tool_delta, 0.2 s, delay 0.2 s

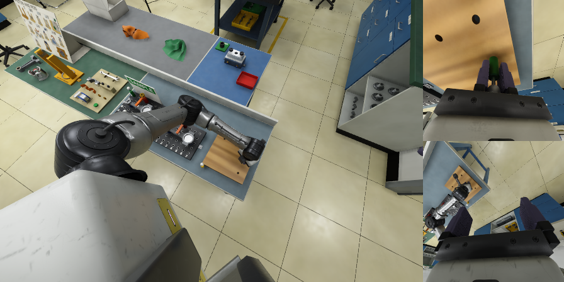R 411 229 35, 0 100 0, 54 0 -84, 94. L 181 749 183, 0 100 -1, 51 -1 -86, 19. Base. Head 57 69. Camera 794, 0 93 36, 100 0 0

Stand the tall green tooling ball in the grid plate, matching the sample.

R500500500 L498494460500499499481 B500500500 E499500
